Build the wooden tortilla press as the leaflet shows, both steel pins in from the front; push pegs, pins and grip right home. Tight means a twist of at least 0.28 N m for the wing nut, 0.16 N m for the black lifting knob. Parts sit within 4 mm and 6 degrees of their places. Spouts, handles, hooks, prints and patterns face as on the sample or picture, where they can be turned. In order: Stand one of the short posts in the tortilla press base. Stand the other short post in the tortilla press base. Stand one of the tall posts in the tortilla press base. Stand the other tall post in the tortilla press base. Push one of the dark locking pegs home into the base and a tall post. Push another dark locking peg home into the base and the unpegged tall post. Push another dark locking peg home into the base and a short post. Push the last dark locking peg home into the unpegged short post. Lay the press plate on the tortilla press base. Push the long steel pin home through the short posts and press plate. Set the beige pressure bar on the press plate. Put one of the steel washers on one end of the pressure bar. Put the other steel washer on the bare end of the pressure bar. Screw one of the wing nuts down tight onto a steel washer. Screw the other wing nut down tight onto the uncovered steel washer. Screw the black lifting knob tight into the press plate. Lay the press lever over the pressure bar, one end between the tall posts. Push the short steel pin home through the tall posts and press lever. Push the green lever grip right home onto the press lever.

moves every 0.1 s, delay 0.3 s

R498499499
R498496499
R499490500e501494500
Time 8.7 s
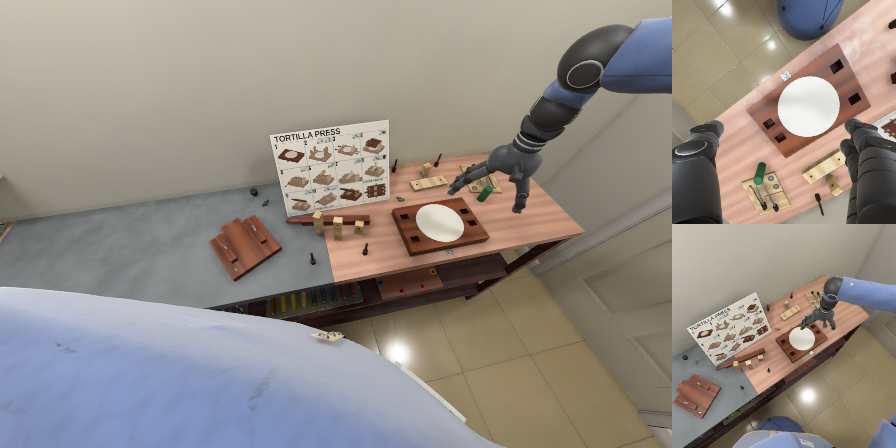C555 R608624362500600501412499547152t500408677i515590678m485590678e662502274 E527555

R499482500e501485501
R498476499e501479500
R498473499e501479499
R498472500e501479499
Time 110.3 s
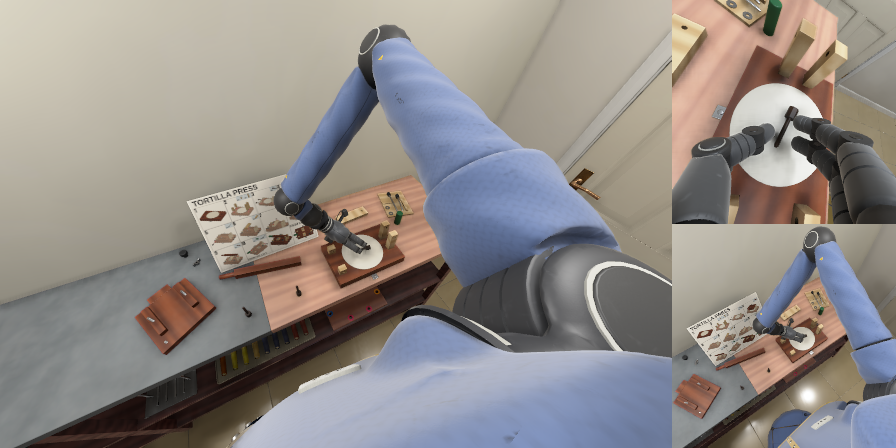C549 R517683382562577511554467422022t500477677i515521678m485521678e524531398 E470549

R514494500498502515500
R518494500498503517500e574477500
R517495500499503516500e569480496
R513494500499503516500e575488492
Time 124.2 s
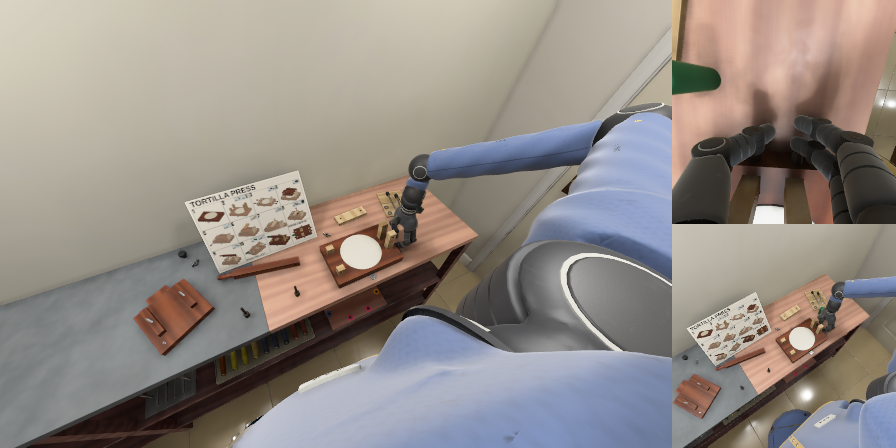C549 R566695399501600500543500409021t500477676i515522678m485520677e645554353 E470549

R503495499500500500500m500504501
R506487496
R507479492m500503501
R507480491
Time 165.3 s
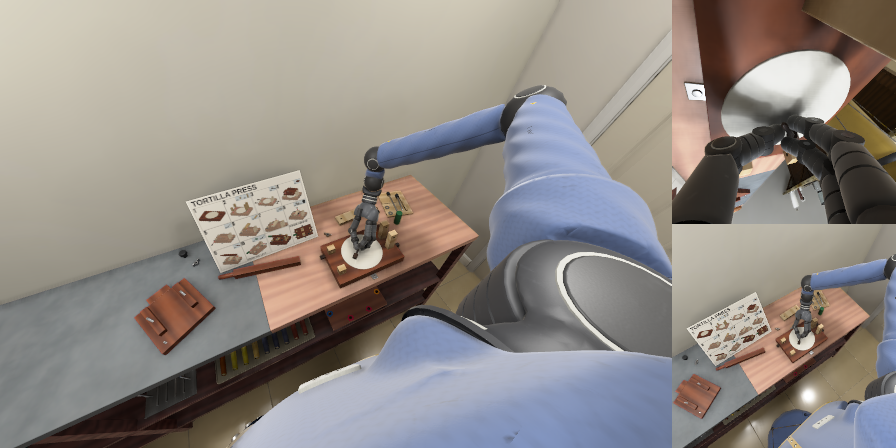C549 R519687385477577440564466431000t500489676i515514678m485507676e612555381 E470549

Rt500491502m500505502
Rt500492502m500503501
R500498499t500488502i500504500m500506500
R500495500t500487502
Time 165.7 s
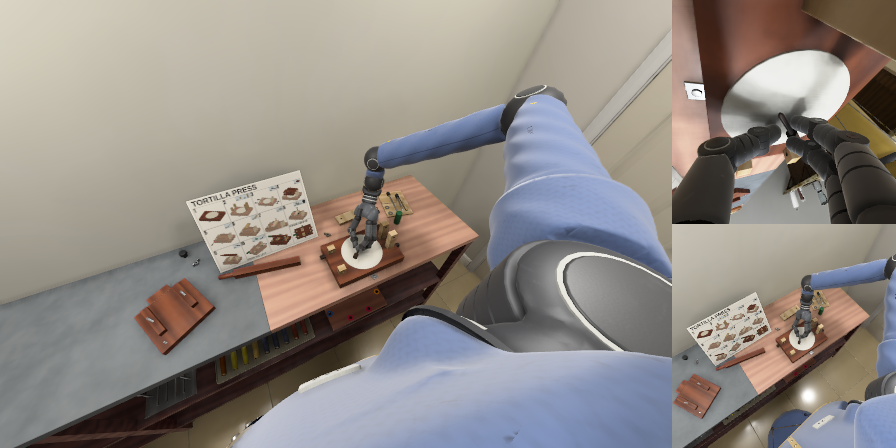C549 R519687385477577440564466431009t500485675i515518678m485514677e612555382 E470549

R500491502t500488502
R501490503t500492502
R501490502t500502500
R500493500t500506499
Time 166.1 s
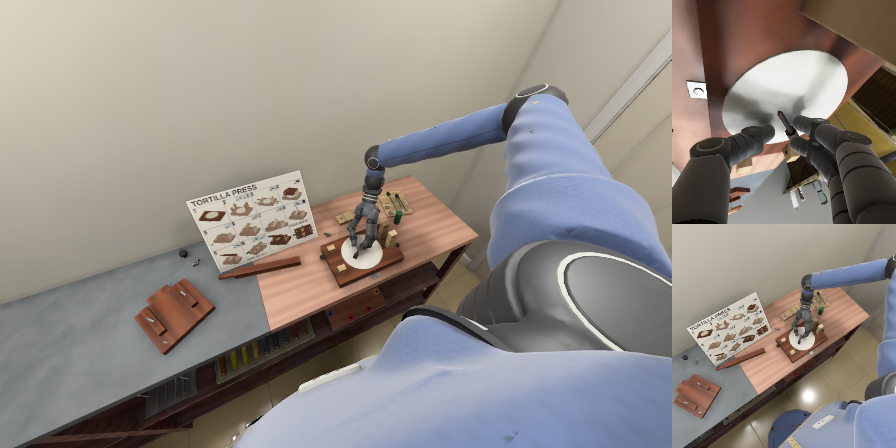C549 R520685385477577440564466431024t500474676i515521678m485520678e613554381 E470549

Rt500507499
hold
hold
R498497494506499499500t500500501m500501500
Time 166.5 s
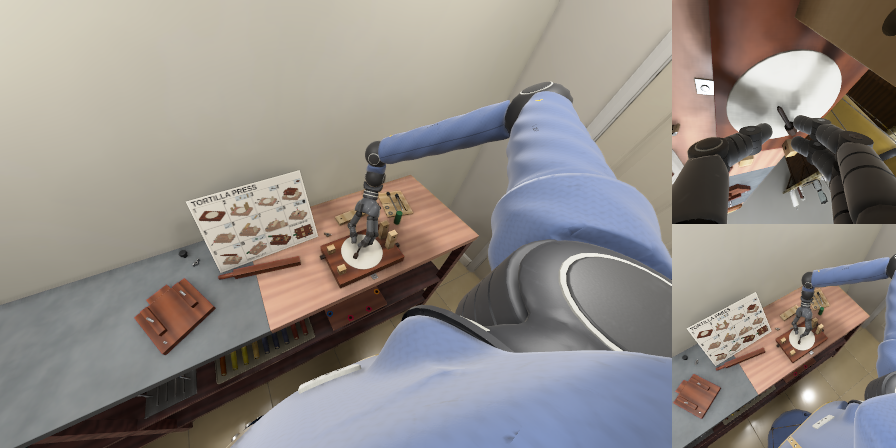C549 R520682386477577440564466431024t500474677i515522678m485521678e613553381 E470549

R496495488512498497500t500499500
R494494482517497495500
R493493478521496494500
R491492477524495494500
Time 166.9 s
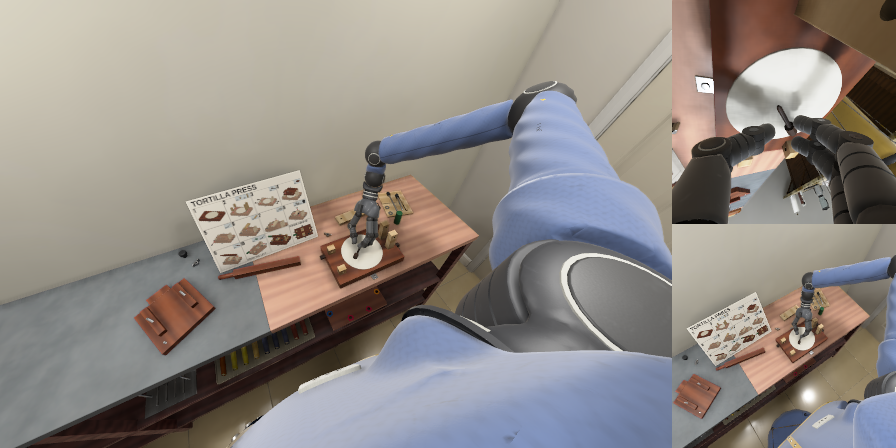C549 R520682385479581445565469430022t500477677i515522678m485521678e615552380 E470549

R491493477525495493500
R492494479522496493500
R493496482519496493500e480493512
R495500486514497495500
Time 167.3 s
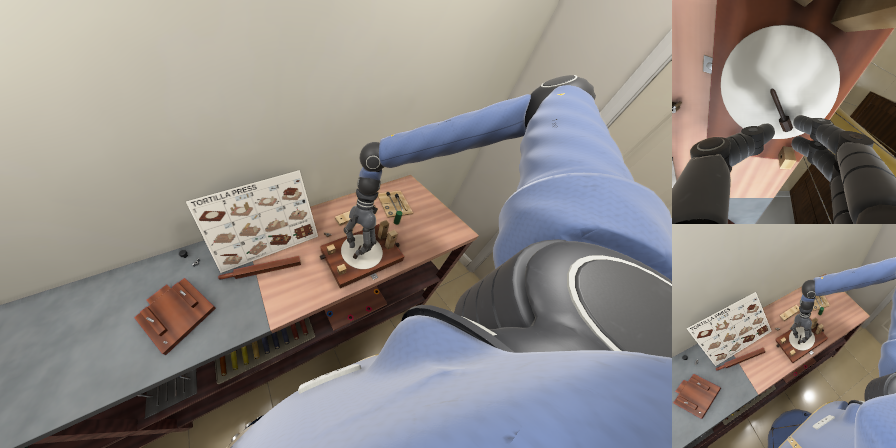C549 R516680377490596473567487427023t500476676i515522678m485522678e619549378 E470549

R497503491509498497500
R500502495
R500500497
hold
